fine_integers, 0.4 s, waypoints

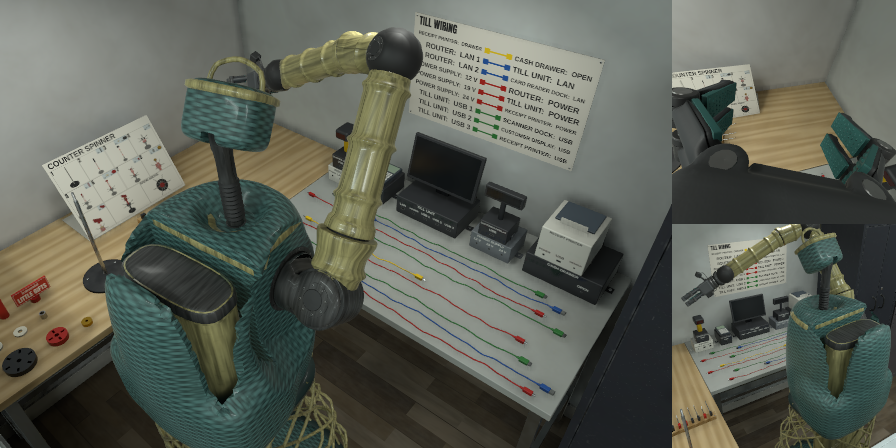R 572 424 510, 28 83 -49, 87 -43 -24, 112. Base. Camera -584 -715 1314, 62 44 -65, 56 -83 -3
57224,42439,51040,-19762,-10427,-9499,11193,0,0,0

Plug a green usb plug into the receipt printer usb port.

57249,33778,44554,-17853,-11512,-6669,11194,-7,0,-5
